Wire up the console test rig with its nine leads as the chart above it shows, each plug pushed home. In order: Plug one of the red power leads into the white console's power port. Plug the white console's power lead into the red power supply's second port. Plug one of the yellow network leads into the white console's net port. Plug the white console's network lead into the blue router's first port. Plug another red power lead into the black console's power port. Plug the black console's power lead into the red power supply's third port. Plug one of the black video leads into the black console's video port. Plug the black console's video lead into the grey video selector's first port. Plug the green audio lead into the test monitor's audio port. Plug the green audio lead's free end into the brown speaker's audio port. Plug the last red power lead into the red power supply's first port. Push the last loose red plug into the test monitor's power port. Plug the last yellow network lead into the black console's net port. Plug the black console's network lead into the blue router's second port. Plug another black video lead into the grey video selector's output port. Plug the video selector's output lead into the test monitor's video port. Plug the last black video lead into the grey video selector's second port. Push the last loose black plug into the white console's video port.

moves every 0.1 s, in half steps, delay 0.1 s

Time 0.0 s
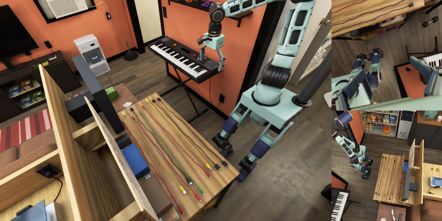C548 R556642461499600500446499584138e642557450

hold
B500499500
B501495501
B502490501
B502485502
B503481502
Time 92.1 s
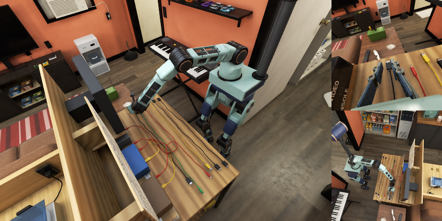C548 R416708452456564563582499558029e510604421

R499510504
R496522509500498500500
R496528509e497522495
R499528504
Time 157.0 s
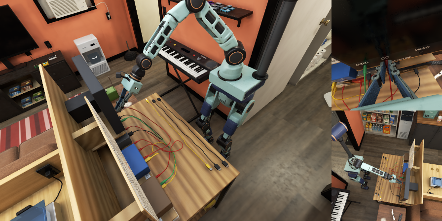C548 R422652399439567458443499582011e528559465

R495498497
R500498498
R502498501
hold
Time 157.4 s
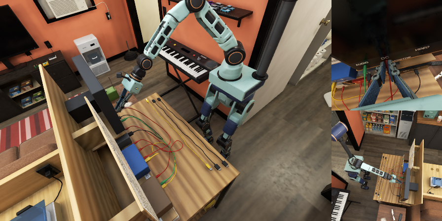C548 R422652399438566458443499582011e529558465

hold
hold
R502498501500500500512
hold
hold
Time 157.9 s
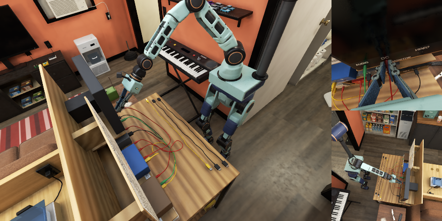C548 R422652399438566458443499582013e529558466

R500502500
R502498501
R515484509
R530468519
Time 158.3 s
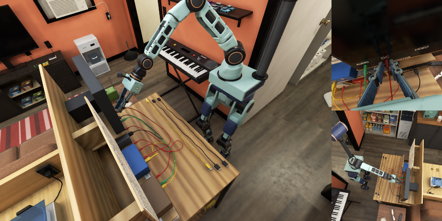C548 R422651399438566458443499582023e529558466

R544462536500508500500
R552468553500518500500
R552490559500528500500
R544514561500534500500
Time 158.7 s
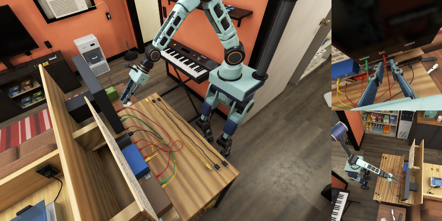C548 R432644409434565464451499587023e541550467

R538524561498536500500
R536524563500538500500e541484434
R530528563500538500500e530494437
R526536562500538502500
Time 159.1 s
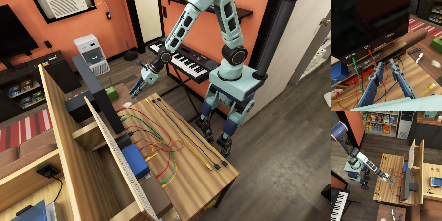C548 R441649422426565482476500597023e553544454

R518542557502536501500
R516546558502538500500
R512552557502538500500
R510554555502538500500
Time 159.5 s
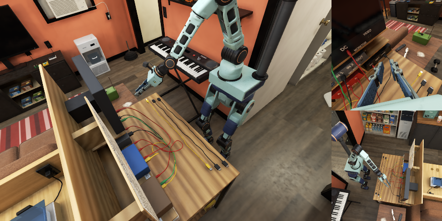C548 R445658434423564502504501600023e554545443

R507556554502538500500
R507558552502536500500
R505560552502536500500
R505560552500538500500e456546455
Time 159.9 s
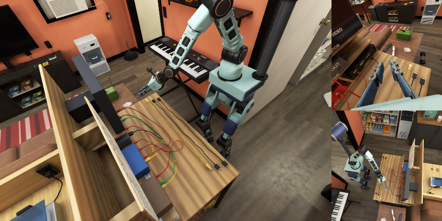C548 R446671446427564524531500595023e548552430

R504560550500536500500e454548462
R505558552502536500500e455552462
R504560549502536500500e458558463
R504562549500536500500
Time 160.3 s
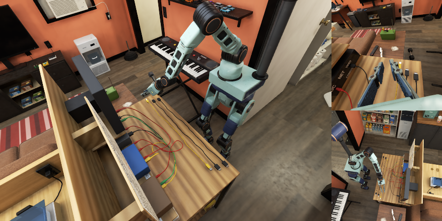C548 R446684458437564543556500583023e538563421

R504566549500536500500
R501570545500534500500
R496568534500528500500
R494562524500522500500
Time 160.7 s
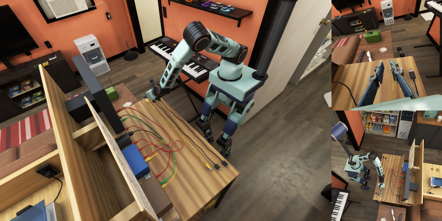C548 R447699468450564558576500565023e527577416

R495548514498514500500
R496532507498508500500
R497516503500504500500
hold
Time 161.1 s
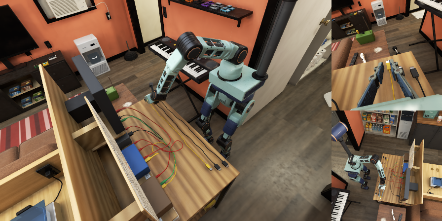C548 R445708471456564563582500557023e520587417

hold
hold
hold
R499510502
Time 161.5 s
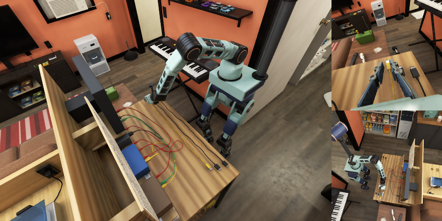C548 R445709471456564563582500557023e519588418

R498522507500498500500
R498528507
R499528502
R500522500
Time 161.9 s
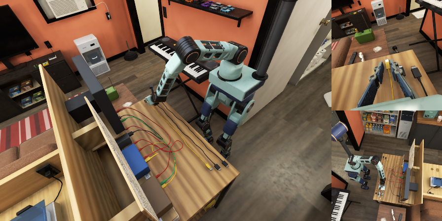C548 R445713472456564563582500558023e518591417

R500516500
hold
R500502500
R500500500498498500477
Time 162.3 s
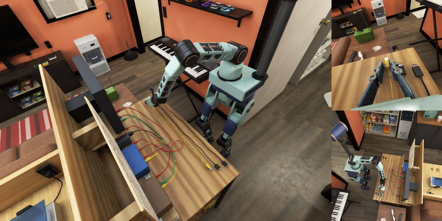C548 R445716472456564563582500558023e517594416

hold
R500500500500500500500
hold
hold
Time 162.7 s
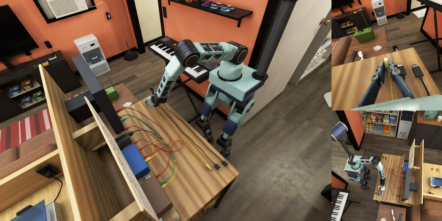C548 R444716472455564562581500558014e517594416

hold
hold
hold
R505478495500496500500
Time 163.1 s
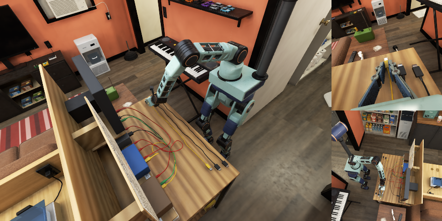C548 R444716472455564562581500558013e517594416

R506452490500490500500
R501432487500480500500
R495430489500472500500
R494444485500468500500
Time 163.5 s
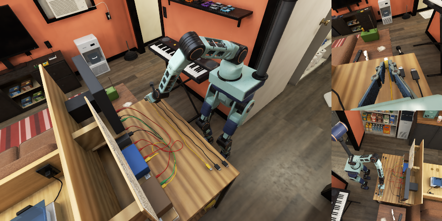C548 R445705470448565556574500567013e522586415

R491460482502466500500
R488474476502464500500
R488482468500464500500
R488486462498464500500
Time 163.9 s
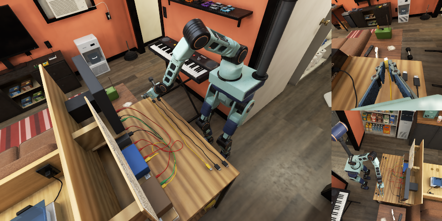C548 R443697465436564541554499584013e527576418

R488486460500464500500
R486488458500462500500
R487490456498462500500
R487490456498464500500
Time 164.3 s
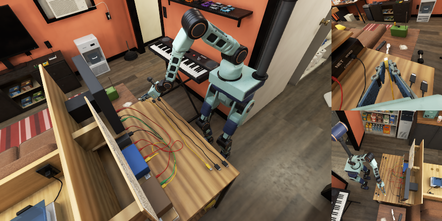C548 R441694456427564523529499596013e526569429

R487492456500464500500
R486494458500462500500
R486496458500462500500
R486498460498464499500
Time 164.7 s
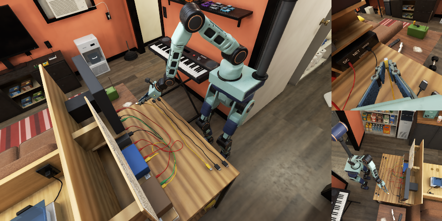C548 R438692446423564502502499600013e525566439

R484502461498464499500
R483506463500464500500
R481512466500462500500
R477522466498462500500
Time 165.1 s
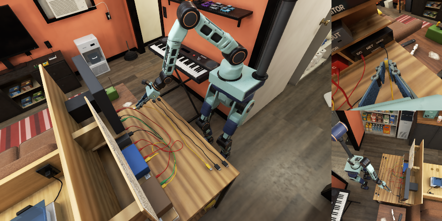C548 R435693437426564481475499597013e522567449

R467528467498464500500
R451534461498466500500
R439534455500470500500e458558531
R438526460500480502500e466552514
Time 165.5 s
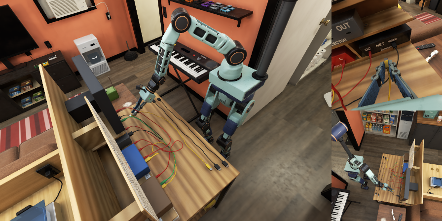C548 R426699429433564462450500587013e514575460

R445518462499490502500
R458512473499494502500
R471508482
R485504491
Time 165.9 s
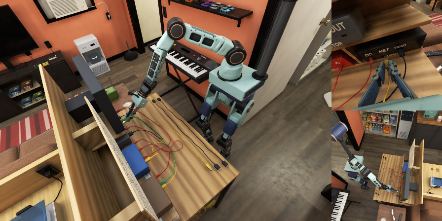C548 R416703421436563456443500582013e508585462

R495502497500500500500
hold
R500500500
hold
R495500495
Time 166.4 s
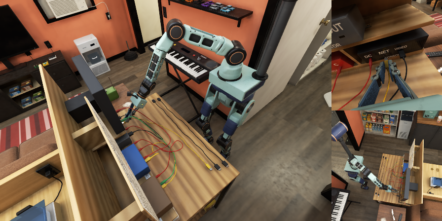C548 R414703421436563456443500582013e507586462

R488500493501500498500
R488500493
R493500498
R493500496
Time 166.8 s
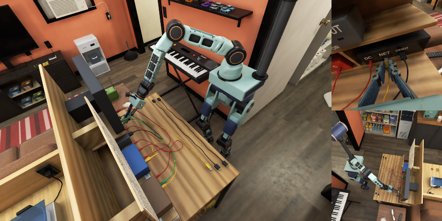C548 R413703419437564456443500582013e506587463

R492500494
R492500494
R492498494
R493500496
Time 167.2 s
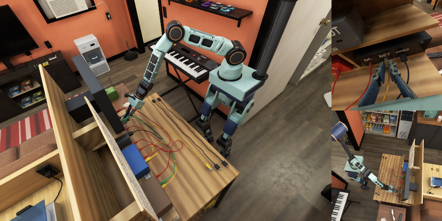C548 R411703418437564457443500582013e506588462

hold
hold
R488498493
R483498488
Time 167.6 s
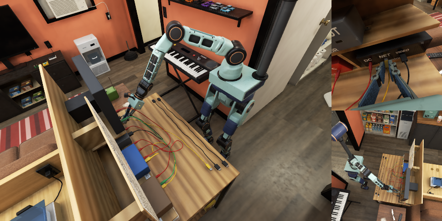C548 R411703418437564457443500582013e506588463

R480498486
R478498485
R478498485
hold
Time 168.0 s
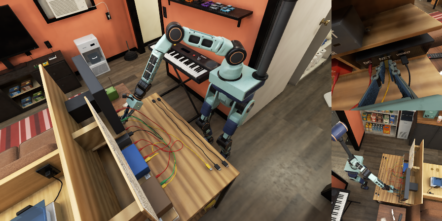C548 R409703417438566457443500582013e505590463

R490498492
R495498497
R500498498
R502498500
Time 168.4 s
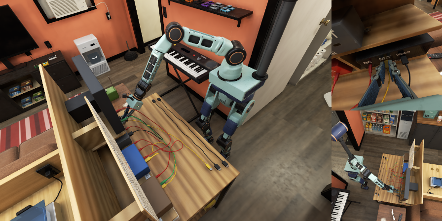C548 R409703417437565457443500582013e505590463

R502498501
hold
hold
R502498500500498502510
hold
